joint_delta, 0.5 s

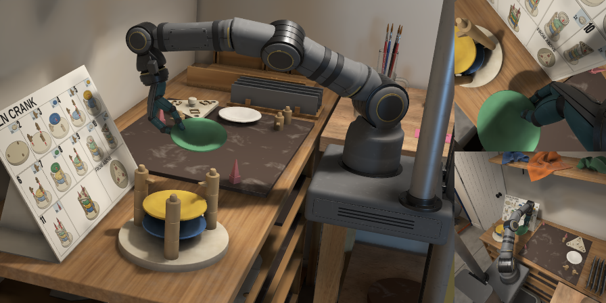R joints -29 57 -38 50 33 101 -3, 486 136 1020, -83 -3 -55, 55 8 -83, 0, tips 14 35 104, 17 50 104, 3 45 105. Torso joints 588. Base. Camera -5 1542 1589, 24 -89 -39, -96 -28 6

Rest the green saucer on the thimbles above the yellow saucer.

R415422485603577450752500t497514494i500495499m501494497 B500500500
